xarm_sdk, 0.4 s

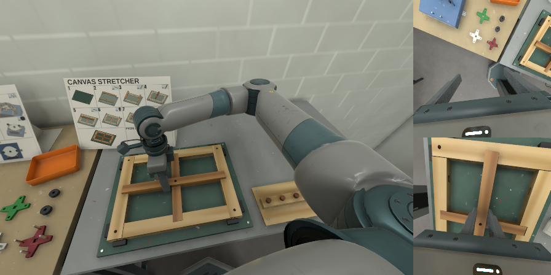R 449 -26 30, -12 3 -99, 96 -26 -13, 29. L 340 434 302, 0 -1 -100, 28 -96 0, 128. Base. Head -25 46. Camera 128 -32 565, 63 -29 -72, -42 -91 0
right.set_servo_cartesian([449.2, -26.2, 29.7, -172.7, -0.1, 75.0])
right.set_gripper_position(195)
left.set_servo_cartesian([340.3, 433.9, 301.6, 179.7, 0.2, 16.2])
left.set_gripper_position(850)
base.move(0.0, 0.0, 0.0)
head.move(-24.9, 45.9)

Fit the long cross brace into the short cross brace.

right.set_servo_cartesian([452.3, -27.7, 27.2, -173.7, -0.2, 75.0])
right.set_gripper_position(0)
base.move(0.0, -0.1, 0.0)
